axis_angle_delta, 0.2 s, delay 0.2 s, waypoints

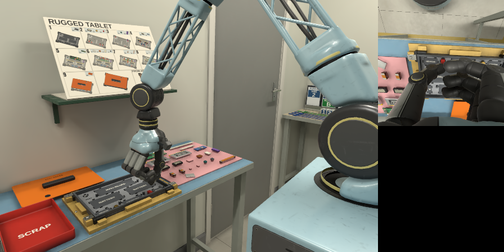R 621 81 74, 0 0 -100, 8 100 0, 0, tips 0 -1 176, 30 14 133, 0 15 132, -30 14 133. Base. Camera -9 570 461, 66 -71 -25, -73 -68 0

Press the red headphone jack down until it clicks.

position: 0.0 0.0 0.1; rotation: 0.85 -0.48 -0.22 0.3; thumb: 0.0 0.1 0.0; index: 0.0 0.0 0.0; middle: 0.0 0.0 0.1; ring: 0.0 0.0 0.0
base: 0.0 0.0 0.0
